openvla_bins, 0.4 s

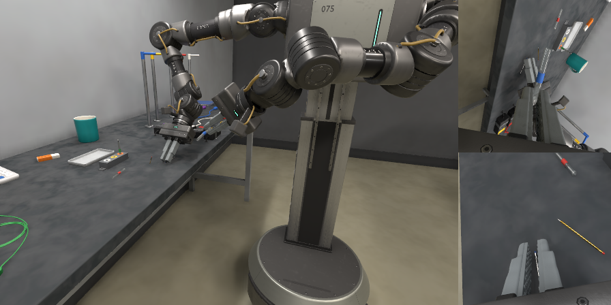R -208 18 827, -31 87 -37, -91 -16 38, 9. L -45 -62 621, -67 33 67, -60 -77 -21, 6. Camera 1128, 2 -93 -35

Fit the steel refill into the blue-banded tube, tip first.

128 128 128 128 128 128 1 128 128 128 128 128 128 0
